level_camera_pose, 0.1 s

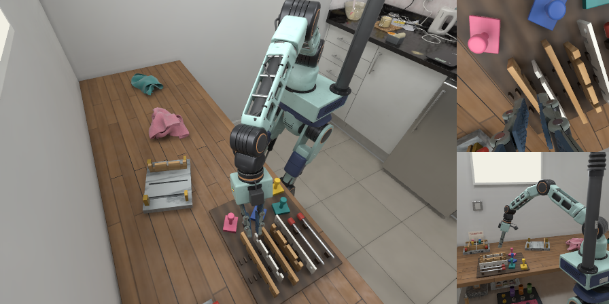R 83 640 313, 11 95 -29, 97 -3 24, 16. Camera 765, 1 72 69, 100 -2 0
R521660328511595471597497524016

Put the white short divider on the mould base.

R528662321516593468591498540016
